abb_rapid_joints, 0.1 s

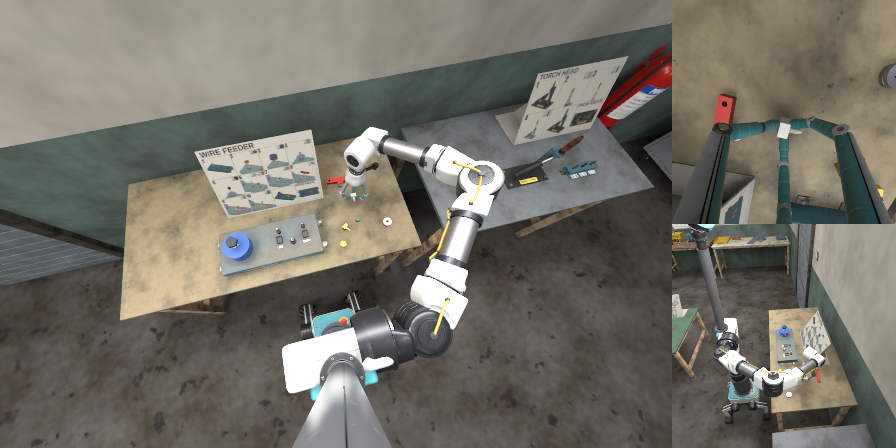R joints 110 44 -118 88 -79 73 58, 583 -209 29, 0 0 -100, -95 31 0, 16, tips 0 -13 198, 12 8 199, -13 8 199. Torso joints 275. Base. Camera 120 -21 974, 35 -8 -93, -24 -97 0
MoveAbsJ [110.3,44.3,-118.0,88.5,-79.0,72.8,58.0], vmax, fine, tool0;
g_MoveTo 15.6;
Set_thumb [0.0,-12.8,198.4];
Set_index [12.2,8.0,199.2];
Set_middle [-13.1,7.7,198.6];
Set_torso [275.4];
Set_base [0.0,0.0,0.0];

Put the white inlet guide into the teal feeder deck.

MoveAbsJ [112.8,43.3,-116.9,89.9,-77.6,75.4,60.1], vmax, fine, tool0;
g_MoveTo 0.6;
Set_thumb [0.0,4.2,192.4];
Set_index [-11.8,-6.9,187.9];
Set_middle [9.8,-4.4,188.7];
Set_base [0.1,-0.1,0.0];
